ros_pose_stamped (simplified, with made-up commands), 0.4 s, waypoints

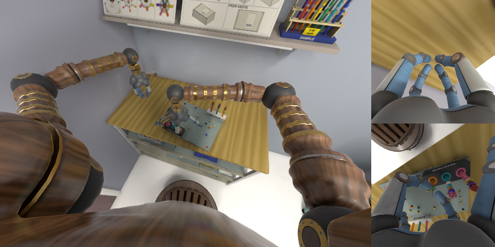R 504 140 940, 0 0 -100, 99 15 0, 20, tips 0 -20 163, 143 0 160, 0 20 163, -142 0 161. L 715 444 961, 0 0 -100, -32 -95 0, 19, tips 0 20 179, 20 0 179, 0 -19 179, -19 0 179. Base. Camera 107 17 1619, 53 10 -84, 19 -98 0
right_pose: {position: {x: 0.5039, y: 0.1398, z: 0.9396}, orientation: {x: 0.652, y: 0.759, z: -0.002, w: 0.001}}
right_gripper: {position: 0.0203}
right_thumb: {thumb_x: 0.0000, thumb_y: -0.0200, thumb_z: 0.1628}
right_index: {index_x: 0.1427, index_y: -0.0003, index_z: 0.1602}
right_middle: {middle_x: -0.0001, middle_y: 0.0198, middle_z: 0.1628}
right_ring: {ring_x: -0.1424, ring_y: -0.0002, ring_z: 0.1607}
left_pose: {position: {x: 0.7148, y: 0.4443, z: 0.9609}, orientation: {x: 0.987, y: -0.160, z: 0.000, w: 0.002}}
left_gripper: {position: 0.0193}
left_thumb: {thumb_x: 0.0000, thumb_y: 0.0197, thumb_z: 0.1792}
left_index: {index_x: 0.0198, index_y: 0.0000, index_z: 0.1790}
left_middle: {middle_x: 0.0004, middle_y: -0.0192, middle_z: 0.1788}
left_ring: {ring_x: -0.0192, ring_y: 0.0000, ring_z: 0.1785}
base: {forward: 0.0000, left: 0.0000, turn_left: 0.000}

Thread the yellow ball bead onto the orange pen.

right_pose: {position: {x: 0.5152, y: 0.1142, z: 1.0114}, orientation: {x: 0.655, y: 0.756, z: -0.001, w: 0.002}}
right_gripper: {position: 0.0204}
right_thumb: {thumb_x: 0.0000, thumb_y: -0.0198, thumb_z: 0.1624}
right_index: {index_x: 0.1454, index_y: -0.0003, index_z: 0.1580}
right_middle: {middle_x: -0.0001, middle_y: 0.0199, middle_z: 0.1631}
right_ring: {ring_x: -0.1453, ring_y: -0.0002, ring_z: 0.1577}
left_pose: {position: {x: 0.7147, y: 0.4446, z: 0.9613}, orientation: {x: 0.987, y: -0.160, z: 0.003, w: 0.005}}
left_gripper: {position: 0.0191}
left_index: {index_x: 0.0197, index_y: 0.0000, index_z: 0.1790}
left_middle: {middle_x: 0.0004, middle_y: -0.0193, middle_z: 0.1789}
left_ring: {ring_x: -0.0195, ring_y: 0.0000, ring_z: 0.1787}
base: {forward: 0.0001, left: 0.0005, turn_left: 0.000}
